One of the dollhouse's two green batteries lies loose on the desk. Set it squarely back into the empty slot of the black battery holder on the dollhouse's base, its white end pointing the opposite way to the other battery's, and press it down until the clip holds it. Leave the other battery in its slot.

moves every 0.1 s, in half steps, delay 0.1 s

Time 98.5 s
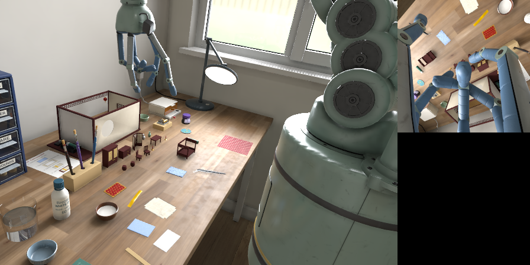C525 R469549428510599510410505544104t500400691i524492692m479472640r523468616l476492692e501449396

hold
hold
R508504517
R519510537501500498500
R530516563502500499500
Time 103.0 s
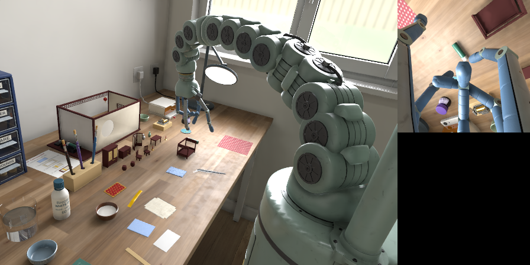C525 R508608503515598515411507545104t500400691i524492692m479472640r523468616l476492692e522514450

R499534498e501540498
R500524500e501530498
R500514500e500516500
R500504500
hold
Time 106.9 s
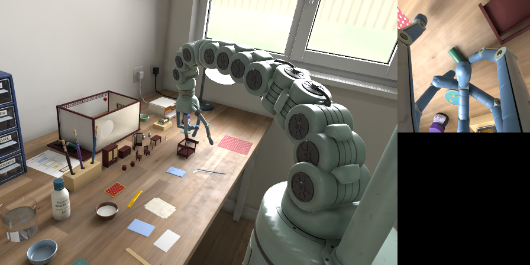C525 R510622507517597515411508545104t500400691i523492693m479472640r523468616l479493692e523527454

Ri493502501
Ri494502499
Ri498501498
R501504502498500499500i504499498
R501502502495500503500i507498498
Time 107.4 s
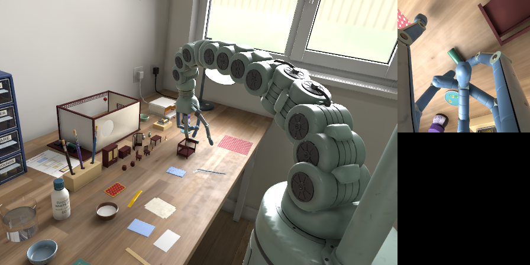C525 R510623507517598514411509545104t500400691i516495692m479472640r523468616l479493692e523528454

R501500502495500505500i507498500
R501498502495500505500i507498501
R499500504494500507500i504499502
R501500504492502506500i501500502
R501500502492502506500i499500502
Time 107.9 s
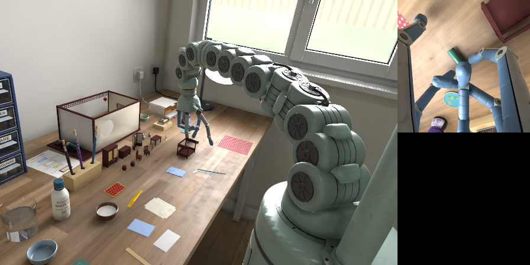C525 R510623507512599509411507545104t500400691i523492692m479472640r523468616l479493692e526530458

R501502502492500506500i497501502
R501502502494500507500i496501501
R501502502495500505500i495502499
R502502501495500503500i496501498
Ri500500498
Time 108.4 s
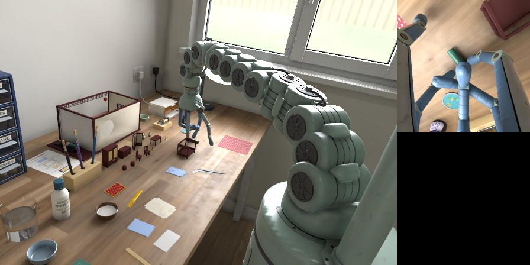C525 R510623507508600503411506545104t500400691i518494692m479472640r523468616l479493692e528534461

Ri504499498
Ri504499499
Ri503499500
R500500500i493502501l508503501
Ri493502501
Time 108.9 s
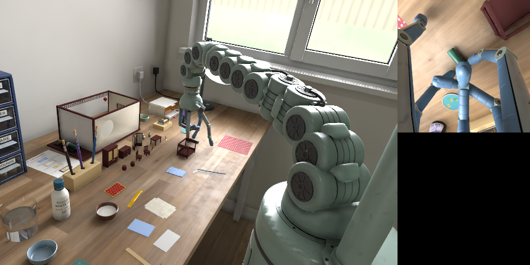C525 R510623507508600503411506545104t500400691i520494691m479472640r523468616l480494692e528534461

Ri492503501l510503500
Ri492503499l507502499
Ri494502499
Ri493502498l506502498
Ri490503498l509503497
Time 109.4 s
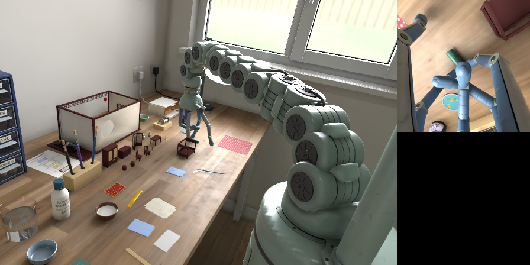C525 R510623507508600503411506545104t500400691i512496692m479472640r523468616l488496693e528534461

Ri488504497l512504496
Ri487504496l514504495
Ri485505494l516505494
Ri483505493l517505493
hold
hold
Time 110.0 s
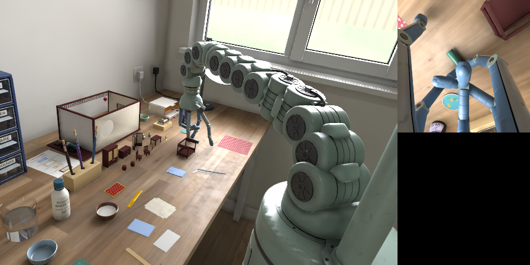C525 R510623507508600503411506545104t500400691i511496693m479472640r523468616l490497693e528534461

R499480502500504500500
R501458502502512501500
R503440503506534502500
R507436504512558501500
R508444509516578502500
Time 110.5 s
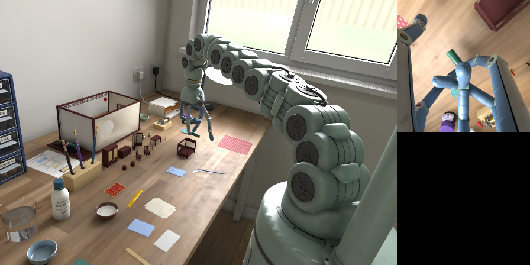C525 R511612508508600506424502565104t500400691i511496693m479472640r523468616l490497693e528526459

R510456509515588504500
R512470508515592506500
R513478506514594508500
R513484504513594512500
R516490502513594514500
